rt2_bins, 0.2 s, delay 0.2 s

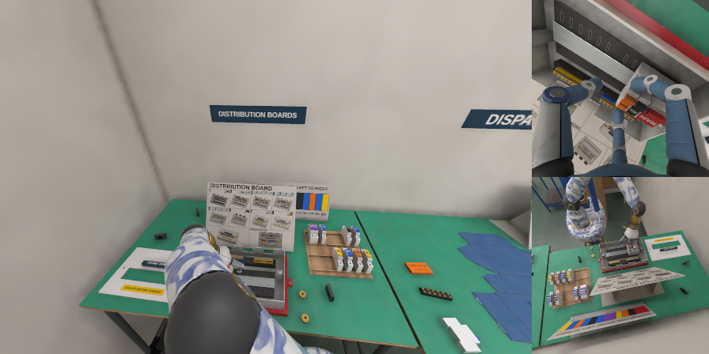R 406 320 88, 23 -23 -95, 8 97 -21, 53, tips 0 -37 146, 29 9 143, -34 15 146. Base. Camera 30 157 720, 86 6 -51, 7 -100 0

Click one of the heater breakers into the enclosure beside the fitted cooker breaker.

0 129 122 148 128 128 128 129 128 128 128 127 131 129 129 128 128 128 128 128
